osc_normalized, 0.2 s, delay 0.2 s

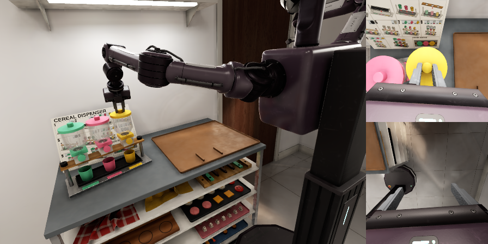R 361 -468 1210, 0 0 -100, 7 -100 0, 110. L 561 578 1110, 44 -2 -90, -9 -100 -2, 22. Base. Camera -354 678 1355, 84 -40 -36, -45 -89 -8

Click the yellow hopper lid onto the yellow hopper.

[0.000, 0.000, 0.000, 0.000, 0.000, 0.000, -1.00, 0.000, 0.000, 0.000, 0.000, 0.000, 0.000, 1.00, 0.000, 0.000, 0.000]
